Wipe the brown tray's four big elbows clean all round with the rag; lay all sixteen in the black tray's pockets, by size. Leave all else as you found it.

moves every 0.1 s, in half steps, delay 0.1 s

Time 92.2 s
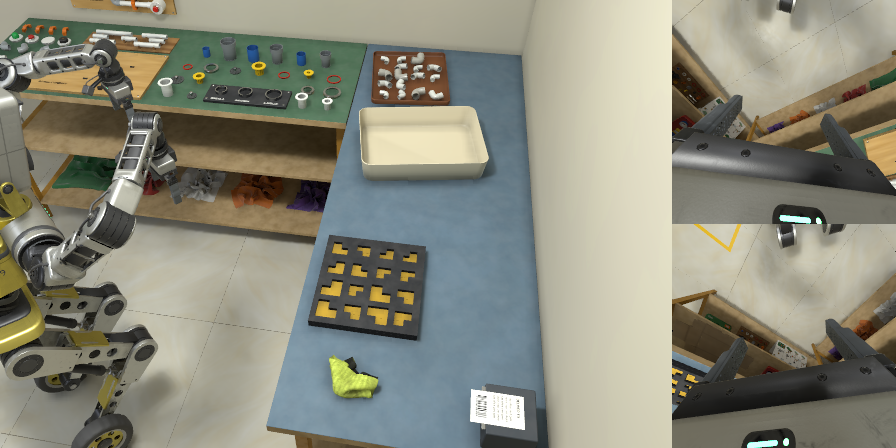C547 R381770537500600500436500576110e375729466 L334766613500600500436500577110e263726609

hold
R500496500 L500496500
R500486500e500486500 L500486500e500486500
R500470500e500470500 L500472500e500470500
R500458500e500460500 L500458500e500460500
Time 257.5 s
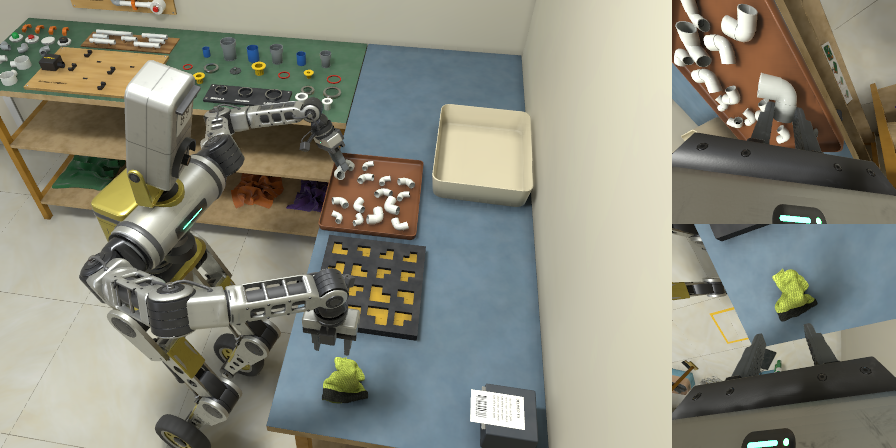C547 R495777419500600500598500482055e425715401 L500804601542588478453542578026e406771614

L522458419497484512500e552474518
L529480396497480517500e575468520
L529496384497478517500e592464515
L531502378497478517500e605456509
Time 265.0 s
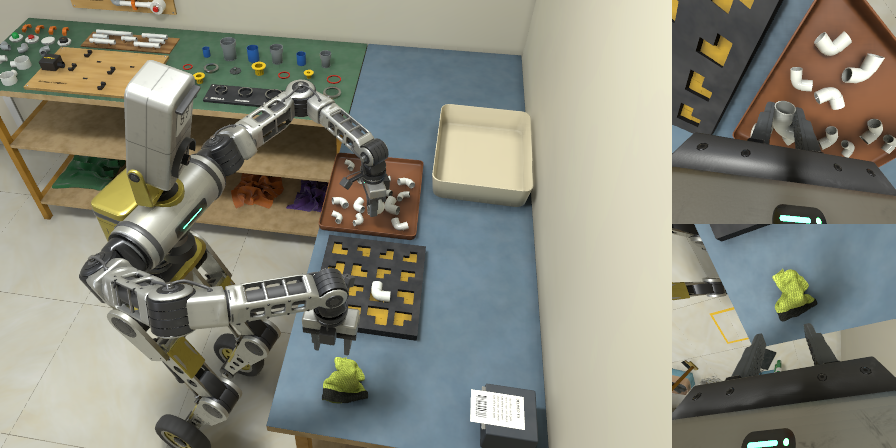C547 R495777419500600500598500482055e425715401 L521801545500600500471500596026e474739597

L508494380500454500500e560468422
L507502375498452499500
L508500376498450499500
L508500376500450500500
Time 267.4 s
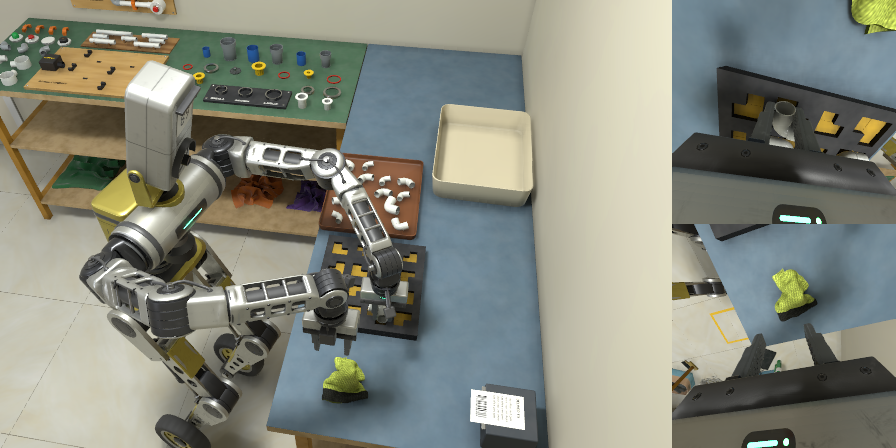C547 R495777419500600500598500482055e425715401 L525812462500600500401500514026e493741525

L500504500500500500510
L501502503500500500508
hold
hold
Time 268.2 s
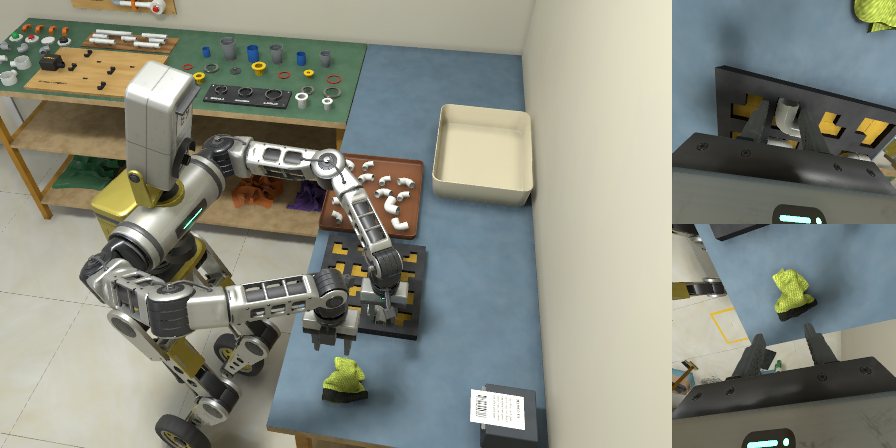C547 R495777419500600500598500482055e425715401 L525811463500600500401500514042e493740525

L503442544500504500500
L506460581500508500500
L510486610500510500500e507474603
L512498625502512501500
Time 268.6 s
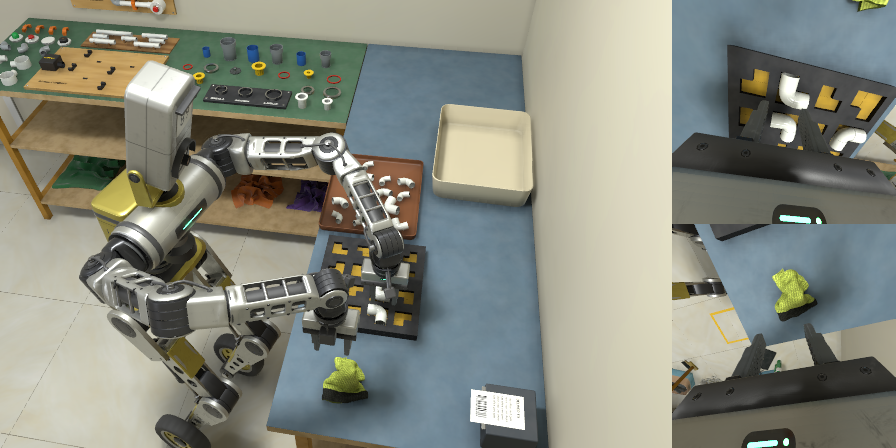C547 R495777418500600500598500482055e425715401 L526802475500600500402501518042e494733542

L511500627502512501500
L511502627502512501500
L511500627500512500500
L511500627500512500500
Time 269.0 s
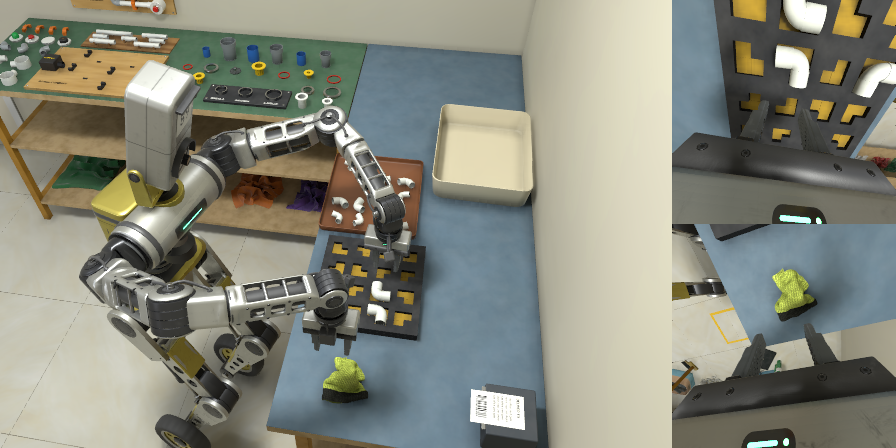C547 R495777419500600500598500482055e425715401 L529802502500600500404500527042e491733566

L511500627500512500500
L512500625502512501500
L512500625502512501500e458508575
L512500625502512501500e454510570
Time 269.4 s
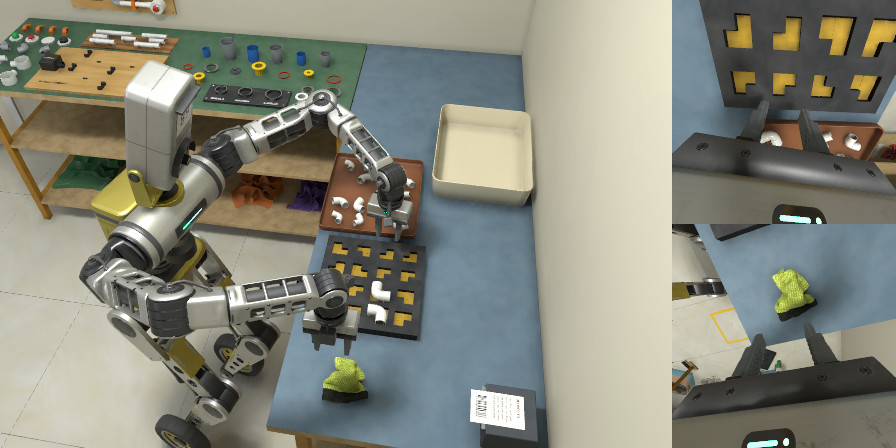C547 R495777419500600500598500482055e425715401 L532801530500600500407500536042e483735585

L511500627500512500500e453512565
L511500627500510500500e456516555
L511502622502510501500
L509518604502510501500
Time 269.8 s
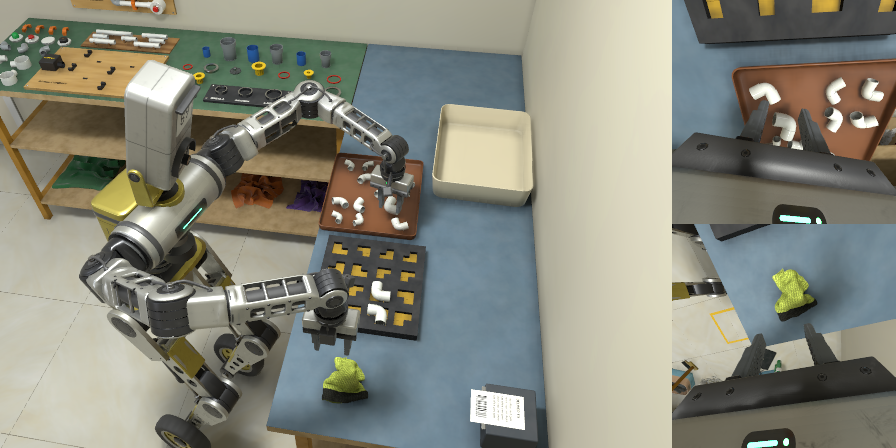C547 R495777419500600500598500482055e425715401 L534801557500600499410501543042e473739598

L507530580500508500500
L505532545
L502524515
hold
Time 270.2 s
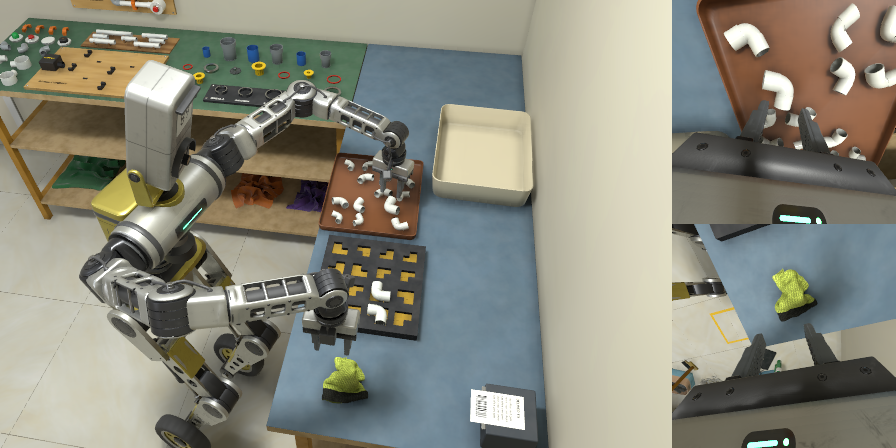C547 R495777419500600500598500482055e425715401 L536807571500600499412500548042e471742601

L500504500
hold
hold
L501512498500502500500
L503526499
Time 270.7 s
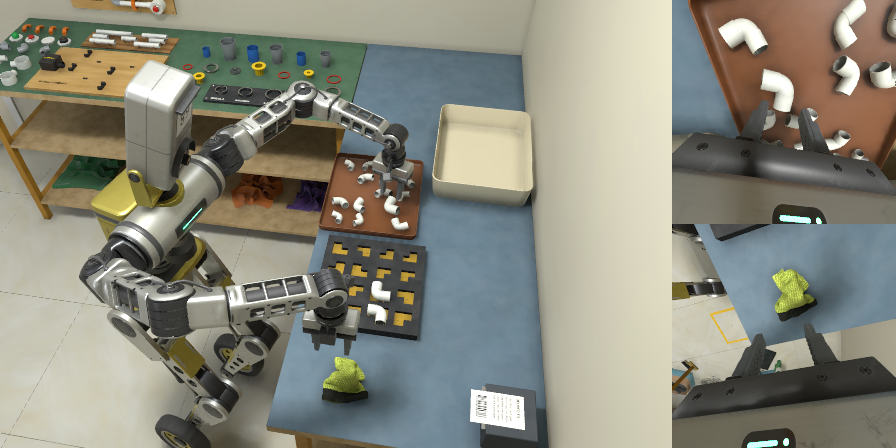C547 R495777419500600500598500482055e425715401 L536808571500600500412500548042e471742600

L503532499
L501528498
L498520499
L500512500
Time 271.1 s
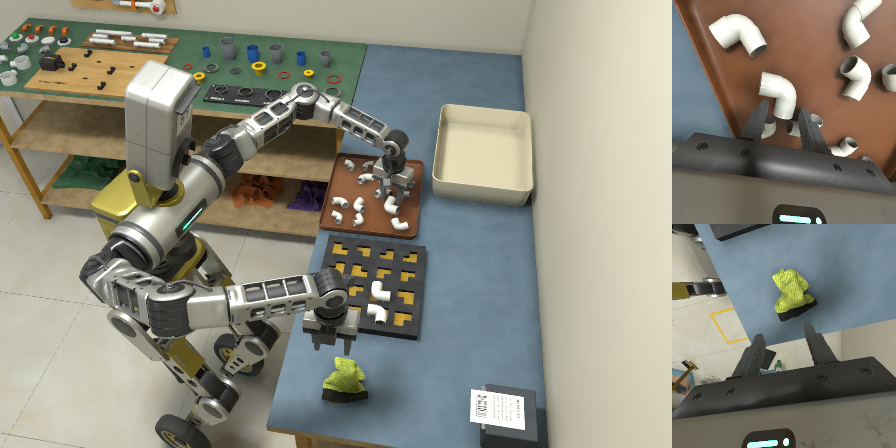C547 R495777419500600500598500482055e425715401 L536815571500600500412500548042e472743599

L500506500
L500502500500500500460
L500500500501500498460
L500500500501500498473
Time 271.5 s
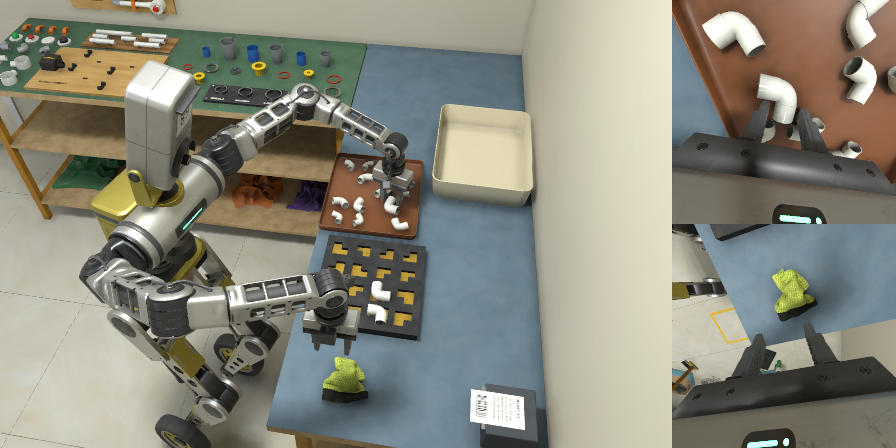C547 R495777419500600500598500482055e425715401 L536816571500600500412500548026e472743600

hold
L500498500
L500490500
L500474500
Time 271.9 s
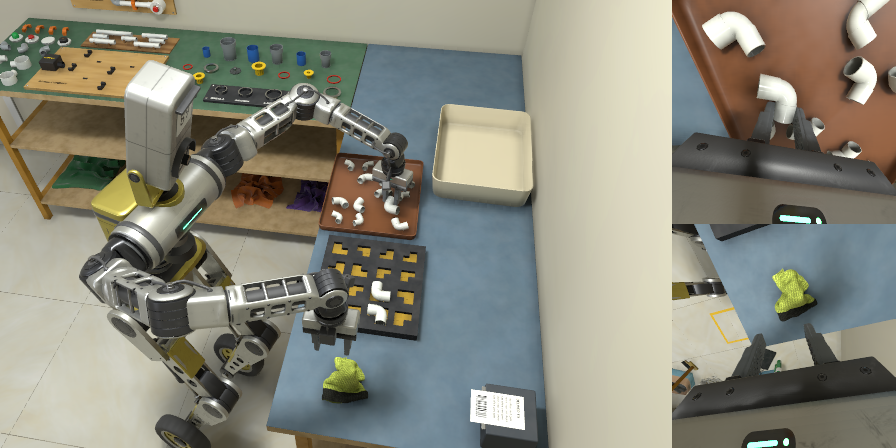C547 R495777419500600500598500482055e425715401 L536815571501600500412501548026e472743600

L498452499
L497436493
L484440469501496503500
L470452439501494503500
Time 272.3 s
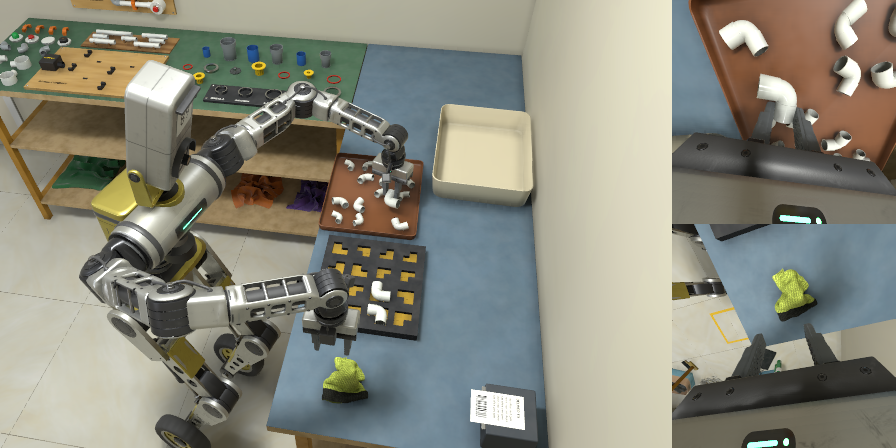C547 R495777419500600500598500482055e425715401 L535805570501600500412501548026e470741601

L458472413500492500500e503484495
L450490401500490500500
L447500395500488500500
L446502394499488502500
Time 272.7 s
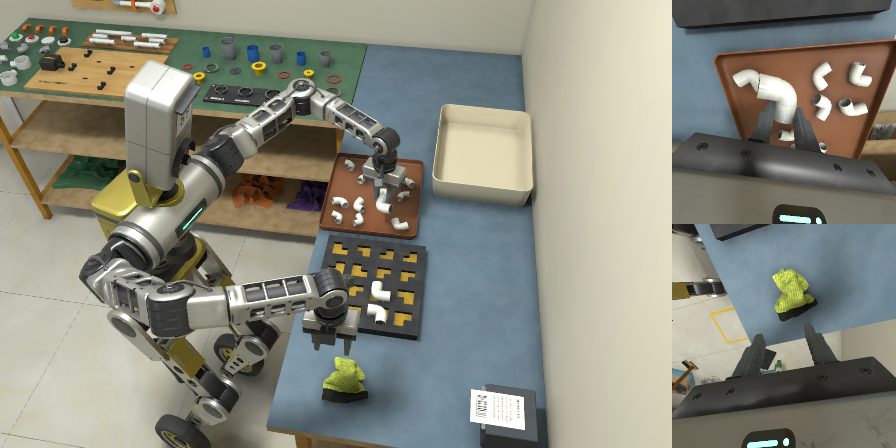C547 R495777419500600500598500482055e425715401 L526800551501600501409500542026e473738598

L446500394499488502500
L446500394499488502500e533476457
L446500394498488499500
L446500396498488499500
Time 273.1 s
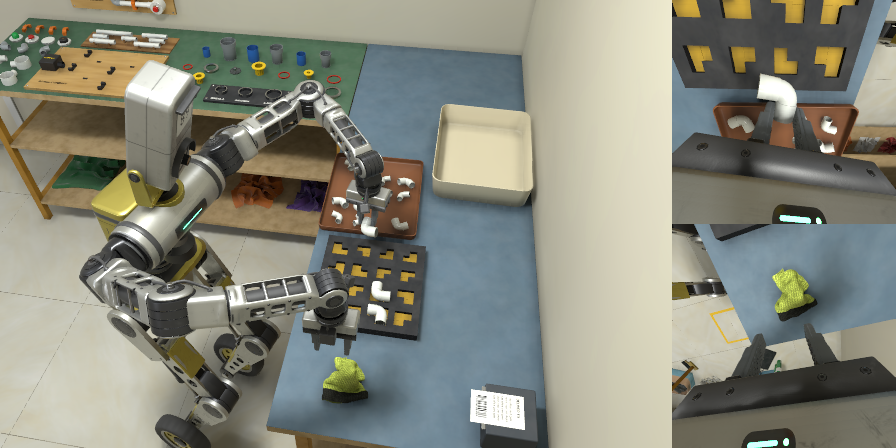C547 R495777419500600500598500482055e425716401 L514800528500600501406500534026e480734589

L446500396499488502500
L447500395499488502500
L449500393500490500500
L447500395500490500500e533476405
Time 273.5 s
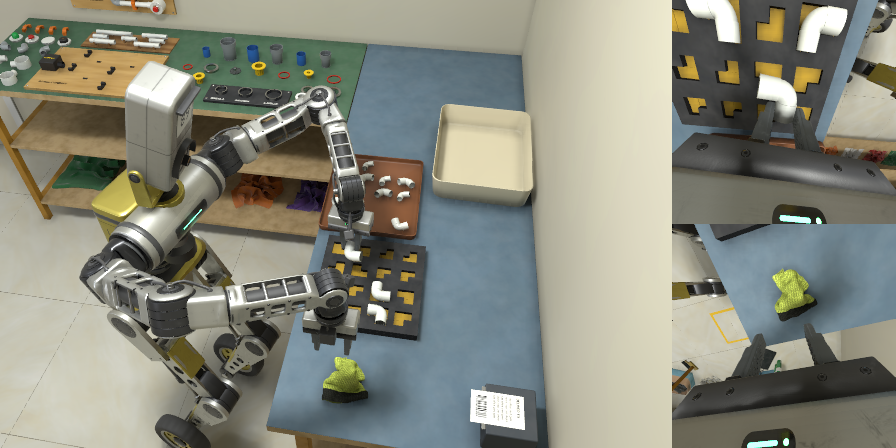C547 R495777419500600500598500482055e425715401 L502800506500600501403500526026e489731572

L447500395497488501500
L448500397498488499500
L452508407500490500500
L459514421500492500500
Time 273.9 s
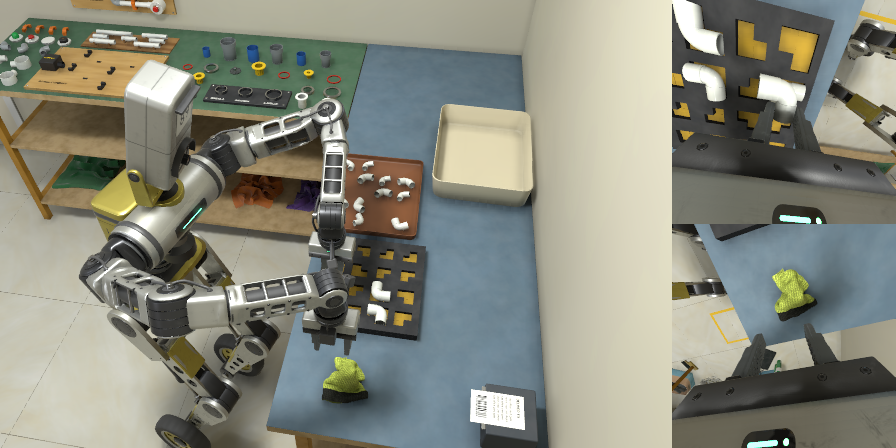C547 R495777419500600500598500482055e425715401 L491800483500600501402500518026e493728550

L476518452497494501500
L492516483
L500512500
hold
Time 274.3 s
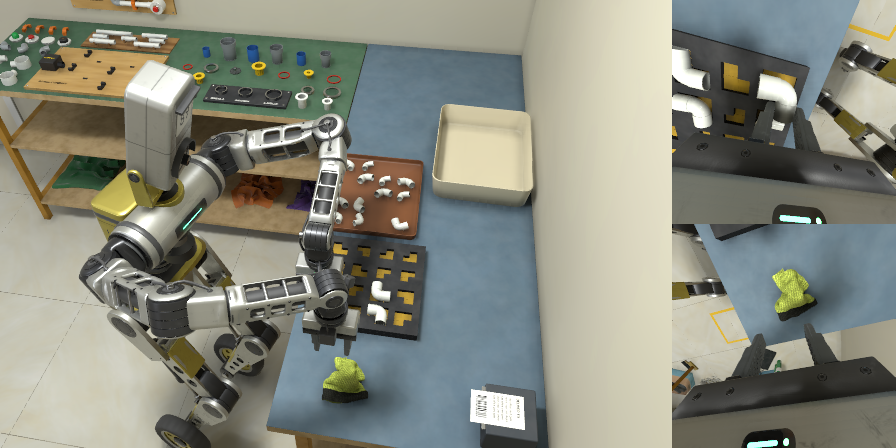C547 R495777419500600500598500482055e425715401 L486804475500600500401500514026e494729544

hold
L500498500
L500500500
L500514500
L500528500
